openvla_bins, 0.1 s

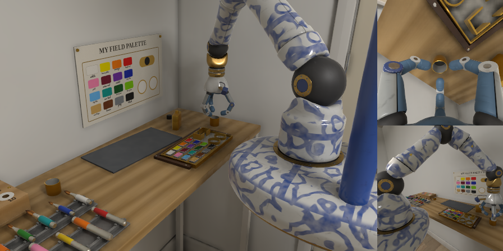R 99 -42 1259, -1 93 37, -96 -10 25, 40, tips 0 -28 133, 24 14 133, -24 14 133. Base. Camera 474, 1 -93 -37

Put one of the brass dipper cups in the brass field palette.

128 128 128 128 128 128 72 128 128 128 128 128 128 128 128 128 128 128 128
